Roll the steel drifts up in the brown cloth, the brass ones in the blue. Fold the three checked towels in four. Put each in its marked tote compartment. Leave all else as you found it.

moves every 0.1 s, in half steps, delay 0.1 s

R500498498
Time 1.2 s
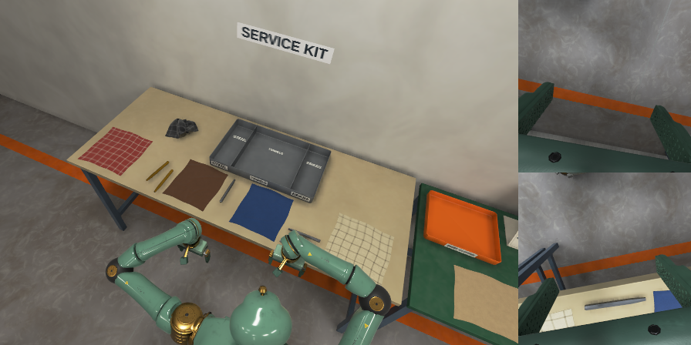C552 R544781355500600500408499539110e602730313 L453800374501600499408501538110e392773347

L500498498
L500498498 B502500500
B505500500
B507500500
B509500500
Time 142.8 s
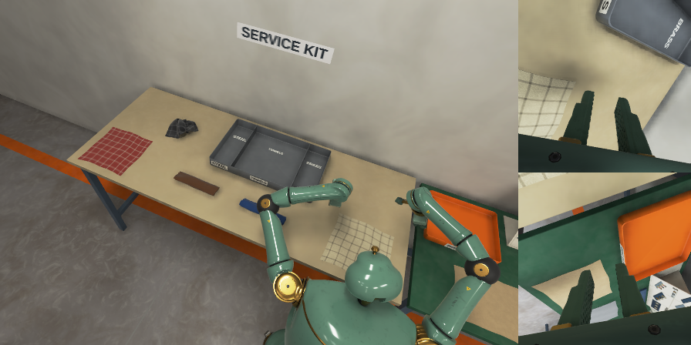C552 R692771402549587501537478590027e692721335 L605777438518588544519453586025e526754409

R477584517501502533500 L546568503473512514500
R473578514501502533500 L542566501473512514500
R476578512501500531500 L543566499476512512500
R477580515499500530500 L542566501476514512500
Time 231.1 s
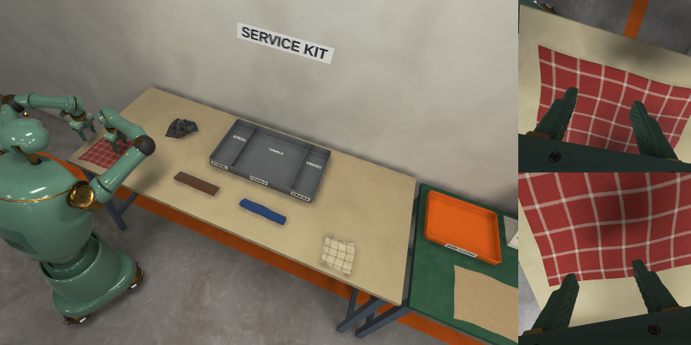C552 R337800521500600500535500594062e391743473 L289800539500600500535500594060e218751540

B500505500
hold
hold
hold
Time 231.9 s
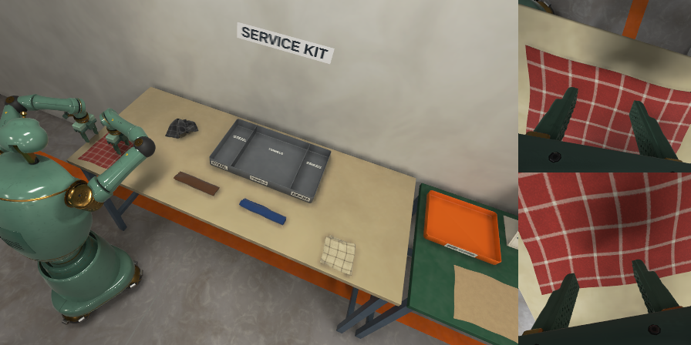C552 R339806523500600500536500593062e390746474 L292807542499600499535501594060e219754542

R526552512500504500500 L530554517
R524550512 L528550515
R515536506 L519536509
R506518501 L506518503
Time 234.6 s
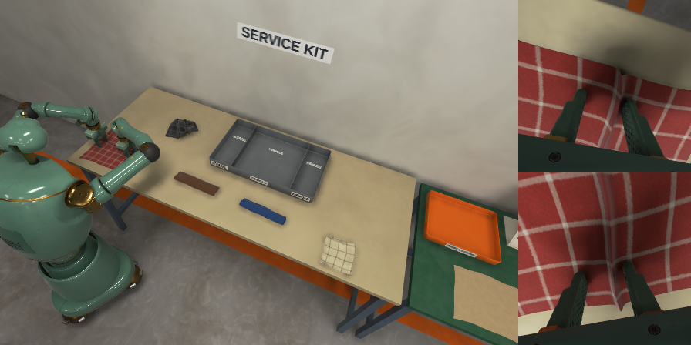C552 R345821527500600501538499593041e394756475 L299822545500600500535500594041e226765544

hold
hold
hold
R500504500500500500494 L500504500502500500494
hold
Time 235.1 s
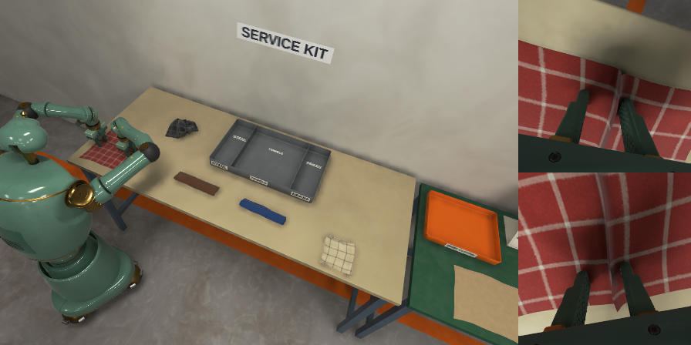C552 R345821527500600500538500593035e393755475 L298822545500600500534500594035e226765544

hold
hold
R500504498500500500494 L500504500500500502494
hold
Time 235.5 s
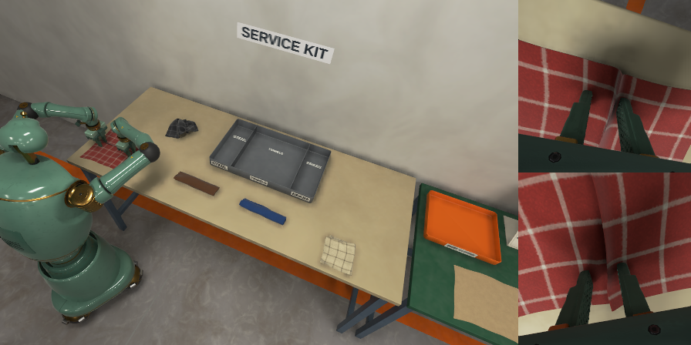C552 R345821527500600500538500593024e393755475 L299822545500600500534500594023e226765544

L500504502500500500500
hold
R500504500500500500494 L498504500500500500493
hold
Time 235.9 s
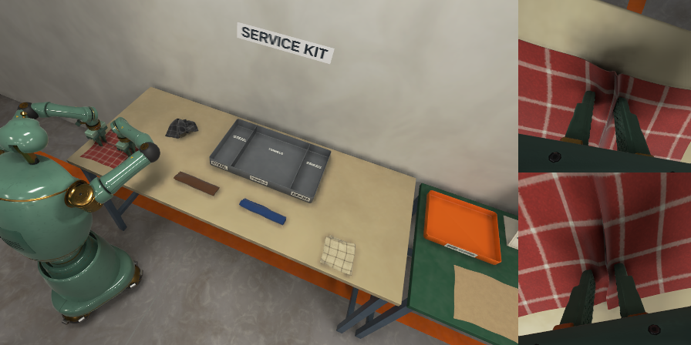C552 R345821527500600501538500593018e394755475 L299822545500600500534500594017e226765544

hold
hold
R500504498498500500493 L500504500500500500494
hold
hold
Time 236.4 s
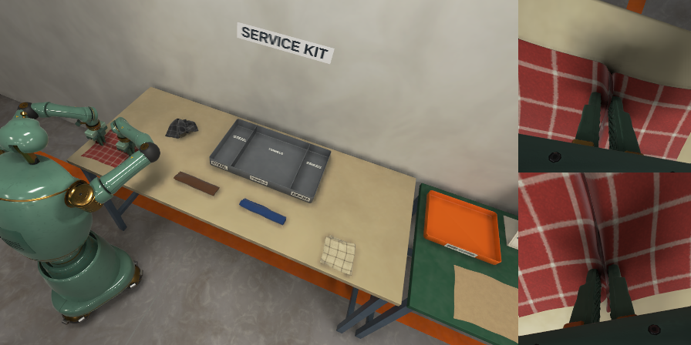C552 R345821527500600500538500593011e394756475 L299822545500600500534500594011e226765544

hold
R500504500500500500497 L498504500500500500497
R500504500500500500504
hold
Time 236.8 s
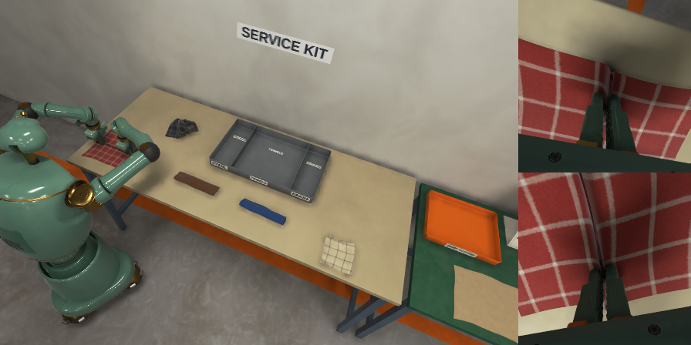C552 R345821527500600500538500593006e393755475 L299822545501600500534500594006e226765544

hold
R500504498500500500490 L500504500500500502495
hold
hold
hold
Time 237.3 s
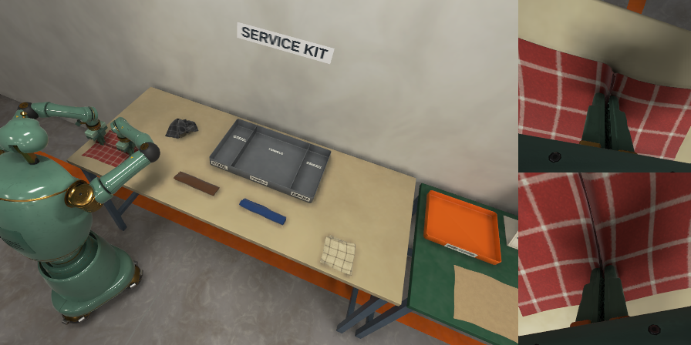C552 R345821527500600500538500593003e394755475 L299822545500600500534500594003e226765544

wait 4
R500492500500498500500 L498490500
R500478500 L498478500500502500500
R500468498500498500500 L500468500
R500466498500498500500 L500466500502502500500
R503460509505498497500 L503460509506502499500
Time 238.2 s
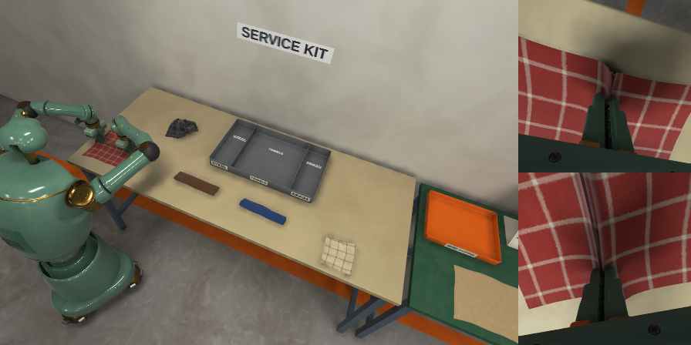C552 R345817527500600500537500593003e393753474 L298818546500600500535500594003e226763544

R507454517511500496500 L505454517511500496500
R507450519515500494500 L507448519515500494500
R507450519515500494500 L507448519515500494500
R509448522515500494500 L507450519515500494500
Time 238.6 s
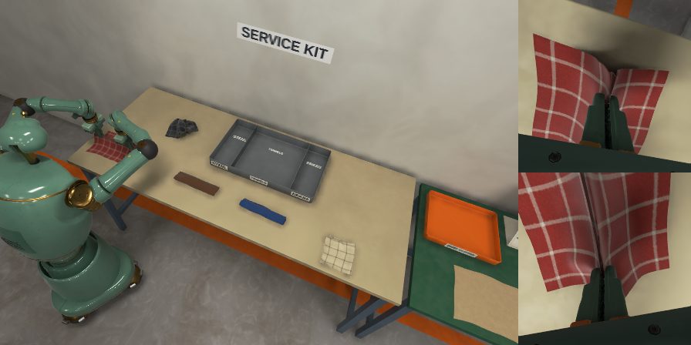C552 R346808530502600507536492593003e393748472 L300808549503600507536492593003e226757543

R508450524515500494500 L509452522515500494500
R511458530515500492500 L511458530517500495500
R516466541517500493500 L516466541517500495500
R517472545517500493500 L517470545517500495500
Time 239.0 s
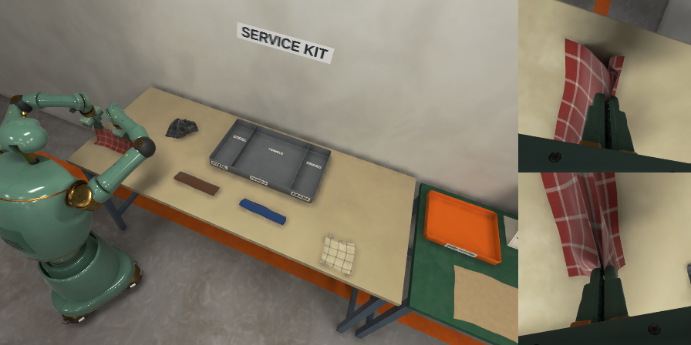C552 R348797535507598518535480591003e391743471 L302798554507598518535480592003e226752542

R517472545517500493500 L517470545519500493500
R517470545517500493500 L517468545519500493500
R515470543517500493500 L516472541517500493500
R510482526511500496500 L510484526511500496500
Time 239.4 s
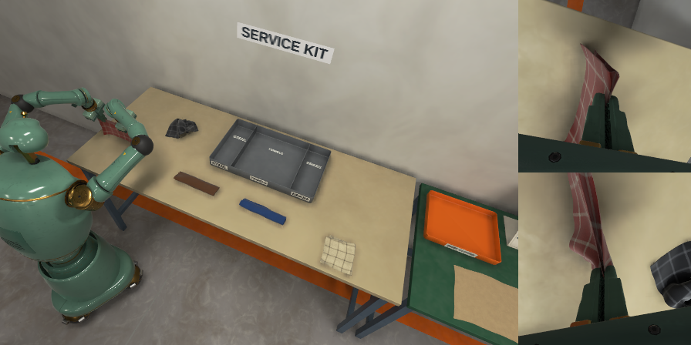C552 R352791545512595530534468588003e389741472 L306791564511595531534467588003e228751541

L503494509
R500498498502500500500
hold
hold
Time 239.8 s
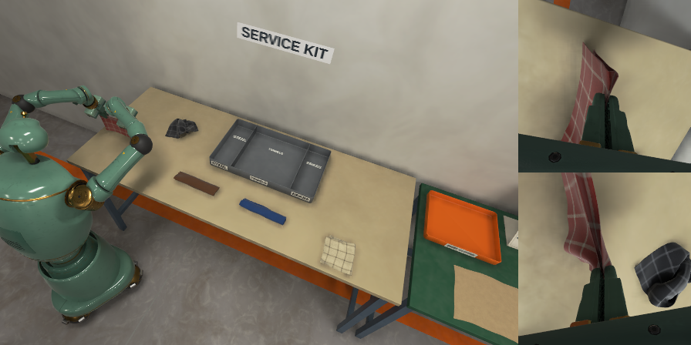C552 R353789549514593535533463587003e389740472 L307789568513593535533463587003e229751541

hold
hold
hold
hold
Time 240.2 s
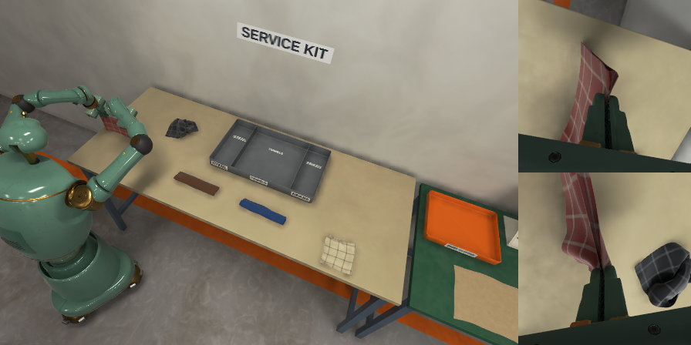C552 R353789549513593535534463587003e389741472 L307790568513593535533463587003e229751541

L498500500
hold
hold
L498498498
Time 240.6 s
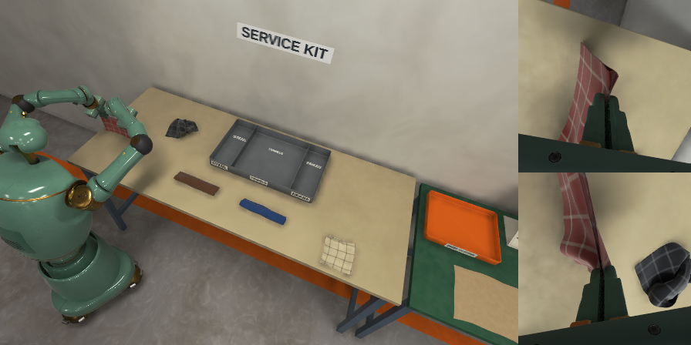C552 R353789549513593535534463587003e389741472 L307790568513593535533463587003e229751541

hold
hold
hold
hold
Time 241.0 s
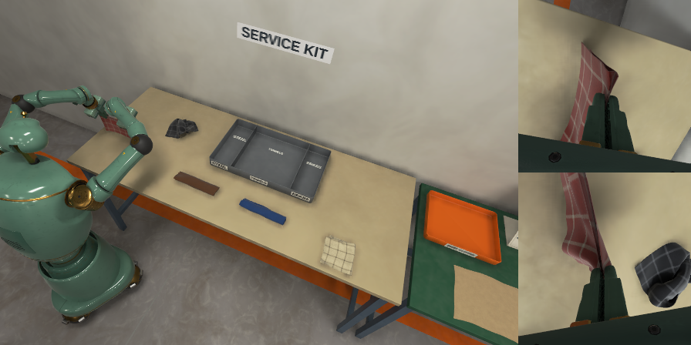C552 R353789549513593535534463587003e389741472 L307790568513593535533463587003e229751541

hold
hold
hold
hold
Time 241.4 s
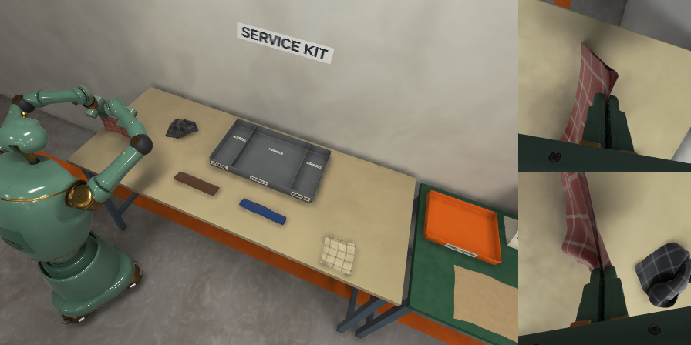C552 R353789549513593535534463587003e389741472 L307790568513593535533463587003e229751541

hold
hold
hold
hold
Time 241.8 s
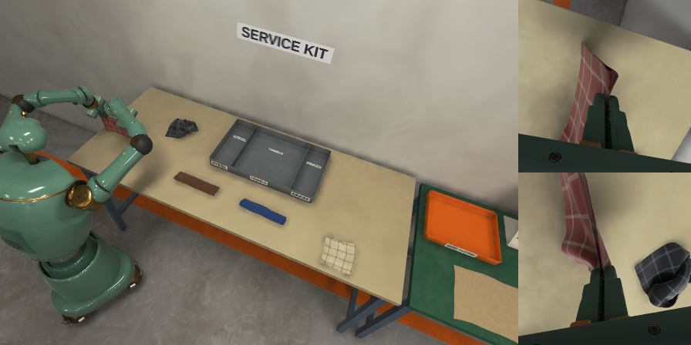C552 R353789549513593535534463587003e389741472 L307790568513593535533463587003e229751541

hold
R497512493507500497500 L497512495507500497500
R496526489511500496500 L496524489511500496500
R493526483509500497500 L493524481511500498500
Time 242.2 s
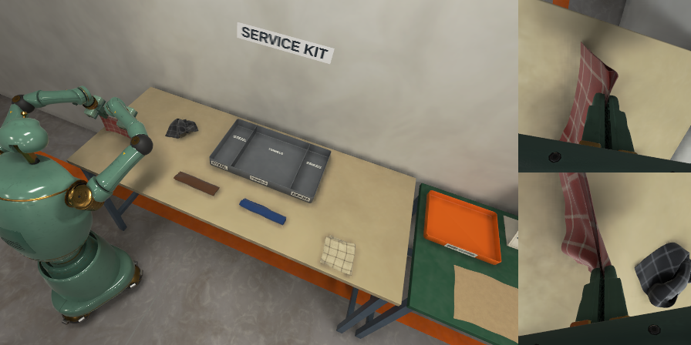C552 R353790548514592536533461586003e390741472 L307791567514592536533461586003e228752541

R492518476506500499500 L492518476506500499500
R490514472505500497500 L490514474504500499500
R490514472505500497500 L488516472504500499500
R491518470504500499500 L489520470505500497500
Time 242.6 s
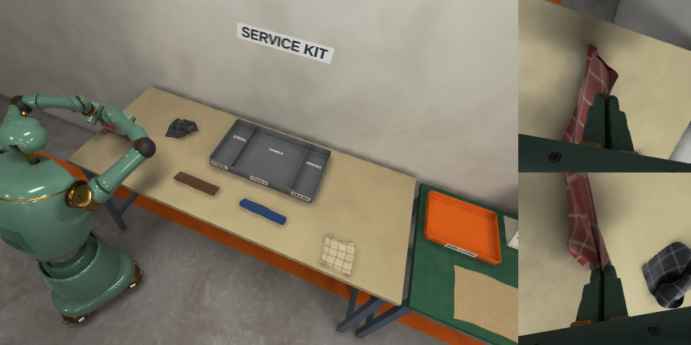C552 R351795544516590541532456584003e392743470 L305795563516590542532455584003e224753542

R489524468506500499500 L489524470507500497500
R489526470507500497500 L489526470506500499500
R489526470507500497500 L489526470506500499500
R489528468504500499500 L489526470504500499500
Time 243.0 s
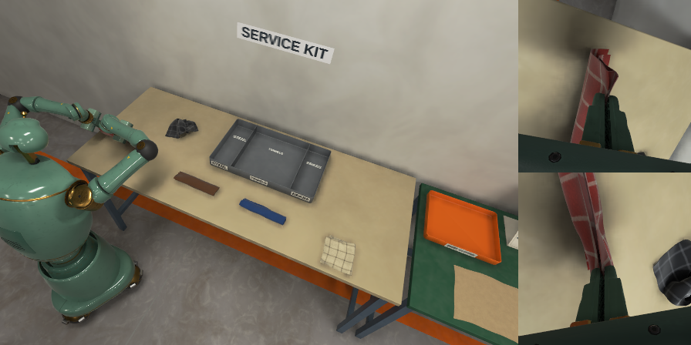C552 R349800538517587546532451581003e395744468 L303801557517587546531451581003e221755542

R489528468504500499500 L489528470504500499500
R489528468504500499500 L489528470504500499500
R489528468504500499500 L487528470504500499500
R489528470503500496500 L489526470504500499500e497514504
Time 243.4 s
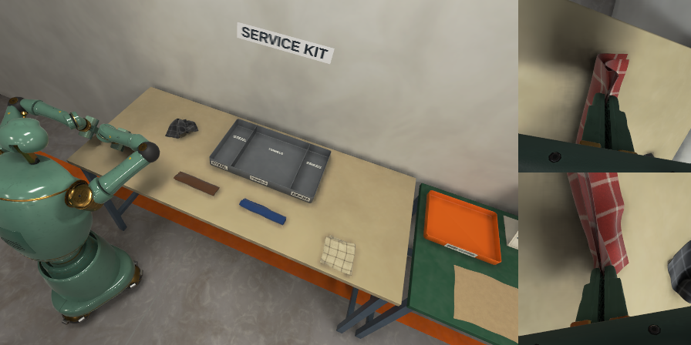C552 R347806531518585549531448580003e397747467 L300807550518585549531448580003e220756543

R489526470503500496500 L489526470504500499500
R488524472504500499500 L488526472504500499500
R490524472504500499500 L488524472504500499500
R490522472 L490522472504500499500
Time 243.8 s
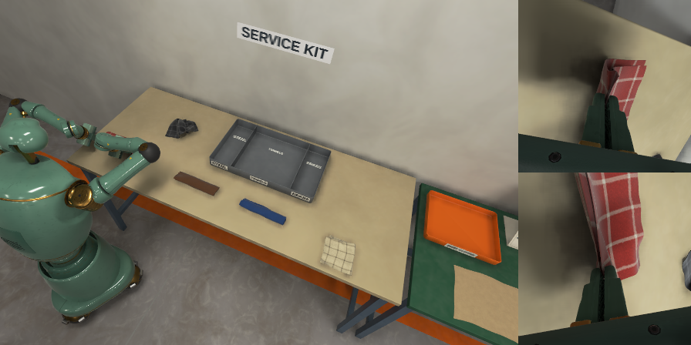C552 R344812525520584551530445578003e397748468 L298813544520584551530445578003e220759543

R490520474502500498500 L492520474
R492520474502500498500 L492518476502500500500
R494518477502500498500 L491516478
R494508485 L494510485
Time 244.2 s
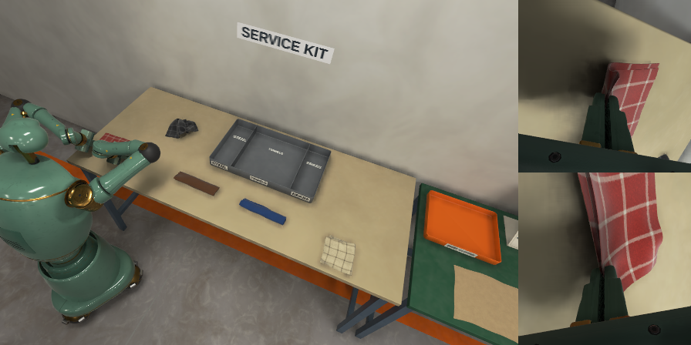C552 R342817519520582553530443577003e396750469 L296818538520582553530443577003e222760543

hold
hold
R500500500
hold
L498498500502500498500
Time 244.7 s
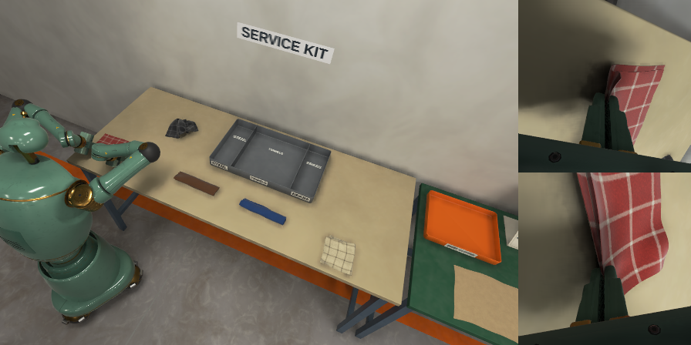C552 R341818518521582553529443577003e395750470 L295819537520582553530443577003e223760543

hold
hold
hold
R496500487493500503500 L496500487493500503500
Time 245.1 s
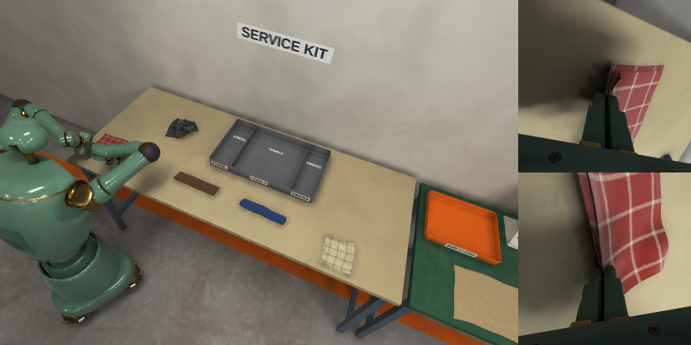C552 R341818518521582553529443577003e395750470 L295819537521582554529442576003e222760543

R492500474487500506500 L492502474485500506500
R489500470485500506500 L489502470483500507500
R489502470483500505500 L489500470483500507500
R489502470481500507500 L489500470481500507500
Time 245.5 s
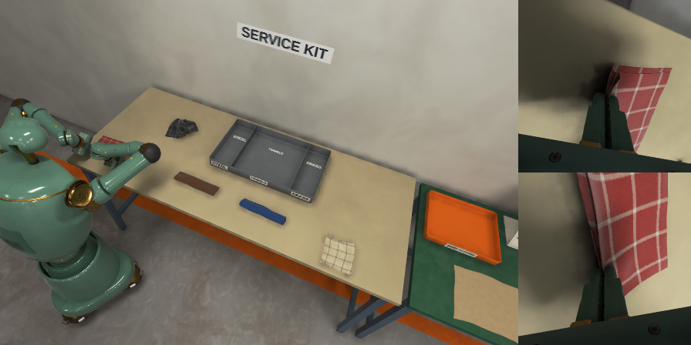C552 R339819513517587546531451582003e396750469 L293820532517588545532452582003e222759543

R489500470480500509500 L489502470481500507500
R489500470481500507500 L489502470481500507500
R488500472481500507500 L488500472483500507500
R493498481 L493498483489500504500
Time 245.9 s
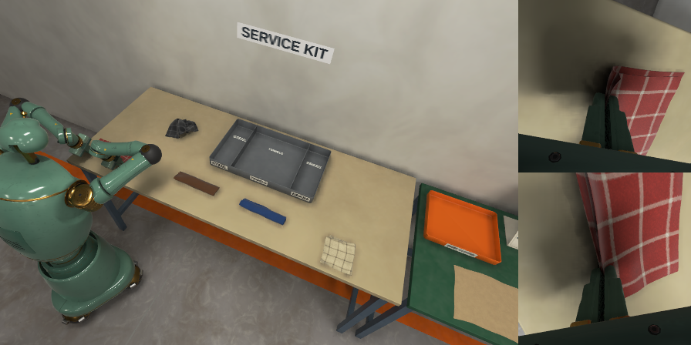C552 R337819506512594532533465588003e397751469 L291820525512594532534465587003e222758543

R497500491496500501500
hold
R500498500 L498500500
R500498500
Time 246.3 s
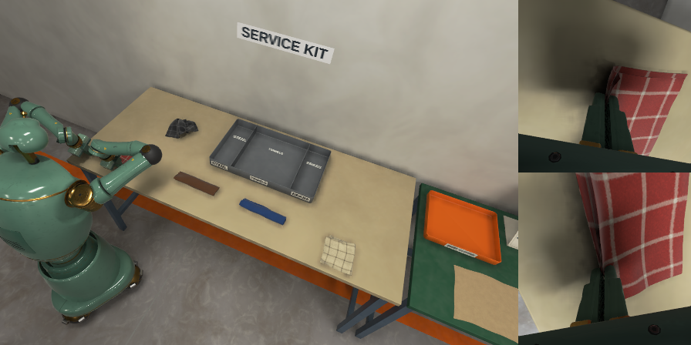C552 R336819505511595529534469589003e397752468 L290820524511595529534469588003e221757543

hold
R500500498500500500510 L498500498498500502510
R499498496496500501508 L499498496493500503508
R497494491489500504509 L497494491489500504519
R496492489487500506500 L496492489487500504500
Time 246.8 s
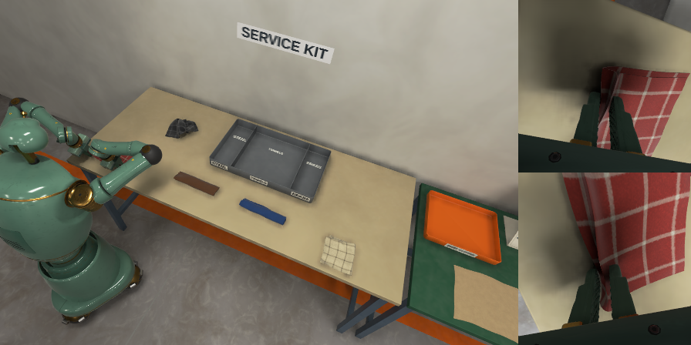C552 R336819505511595528534470589012e398752468 L290820523510596527535471589013e221757543

R496494489487500506512 L496492489487500504511
R496494487483500505500 L496494487485500506500
R494492485479500507511 L494494485481498507511
R494492485478502509500 L494492485478500509500
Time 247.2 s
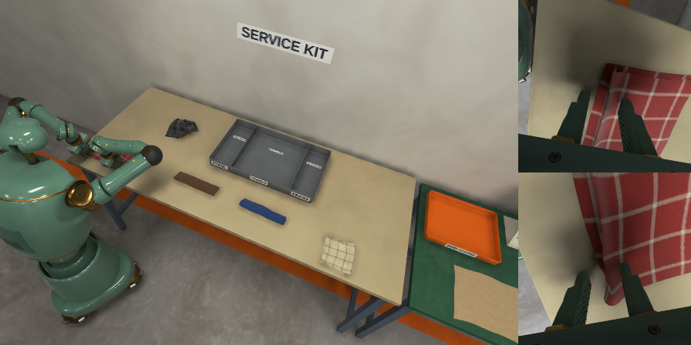C552 R335818502506598517535482592034e398752468 L289818521507598517536482592033e220757543

R494492485481502507500 L494492485478500509503
R493496483485500506500 L495496483485500506500
R491500480489500504506 L493500481489500504503
R493502481491500503500 L491502480491500505500
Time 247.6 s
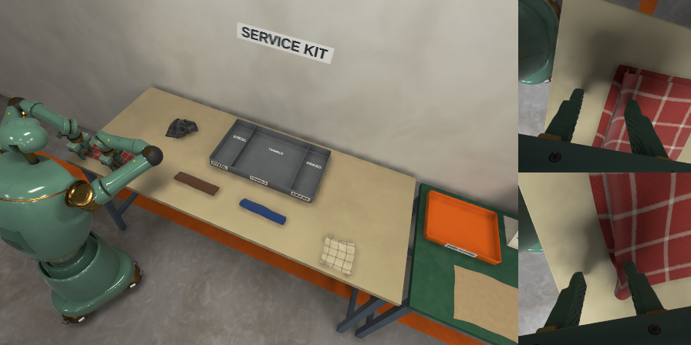C552 R334816499501600503536497593045e399753468 L288817518501600503536497593047e220757543

R495502483491500503500e500498500 L493504481491500503500
R496508487493500503500 L494508485494500501500
R495512491496500501500 L497512493496500501500
R497514493 L499514496
